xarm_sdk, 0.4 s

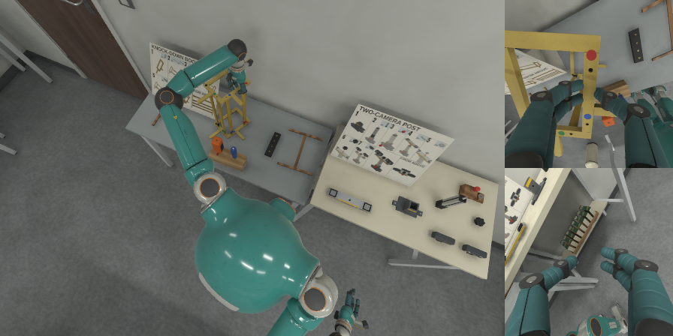R 120 -468 74, 81 -6 -58, -46 -69 -56, 34, tips 0 -26 145, 12 25 146, -12 25 146. L 462 479 358, 0 6 -100, -17 -98 -6, 11, tips 0 15 144, 12 -13 146, -12 -13 146. Base. Camera -40 -12 1295, 26 20 -94, 64 -77 1
right.set_servo_cartesian([120.0, -468.5, 74.4, -136.0, -36.2, -63.2])
right.set_gripper_position(227)
right.move_thumb(0.0, -25.5, 144.9)
right.move_index(11.5, 25.3, 146.5)
right.move_middle(-11.5, 25.1, 146.5)
left.set_servo_cartesian([462.2, 478.5, 358.1, -176.6, 0.4, -9.8])
left.set_gripper_position(76)
left.move_thumb(0.0, 15.0, 144.2)
left.move_index(11.5, -13.4, 146.0)
left.move_middle(-11.5, -13.4, 146.2)
base.move(0.0, 0.0, 0.0)

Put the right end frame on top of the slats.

right.set_gripper_position(228)
right.move_thumb(0.0, -25.7, 145.0)
right.move_index(11.5, 25.4, 146.4)
right.move_middle(-11.5, 24.3, 146.6)
left.set_servo_cartesian([463.3, 478.3, 349.5, -176.5, 0.5, -9.8])
left.set_gripper_position(0)
left.move_thumb(0.0, -14.6, 127.6)
left.move_index(11.5, 10.9, 133.9)
left.move_middle(-11.5, 13.5, 132.2)
base.move(-0.1, 0.0, 0.0)
